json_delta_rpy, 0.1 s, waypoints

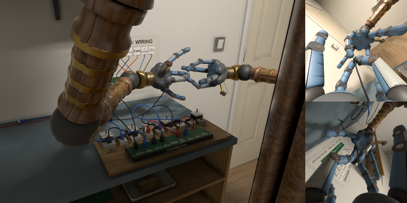R 625 -237 193, 33 94 0, 0 0 100, 24, tips 0 -21 178, 135 0 166, 0 22 179, -138 0 165. L 626 -213 193, 2 -100 -3, -100 -2 0, 8, tips 0 12 179, 117 0 177, 0 -15 179, -117 0 177. Base. Camera -176 386 451, 82 -44 -37, -47 -88 1

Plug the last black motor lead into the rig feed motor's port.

{"right": {"position": {"x": -9.3, "y": -17.7, "z": 0.0}, "rotation": {"roll": -0.1, "pitch": -0.2, "yaw": 0.0}, "grip": 0.13, "thumb": {"thumb_x": 0.0, "thumb_y": -0.1, "thumb_z": 0.0}, "index": {"index_x": 10.0, "index_y": 0.0, "index_z": -8.7}, "middle": {"middle_x": 0.0, "middle_y": 0.8, "middle_z": -0.3}, "ring": {"ring_x": -3.6, "ring_y": 0.0, "ring_z": -3.8}}, "left": {"position": {"x": -0.7, "y": -0.5, "z": -0.3}, "grip": 0.00, "thumb": {"thumb_x": 0.0, "thumb_y": -32.9, "thumb_z": -25.3}, "index": {"index_x": -0.1, "index_y": 0.0, "index_z": 0.1}, "middle": {"middle_x": -0.1, "middle_y": 48.5, "middle_z": -41.5}, "ring": {"ring_x": 0.1, "ring_y": 0.0, "ring_z": 0.1}}, "base": {"forward": 0.4, "left": -0.5, "turn_left": 0.0}}
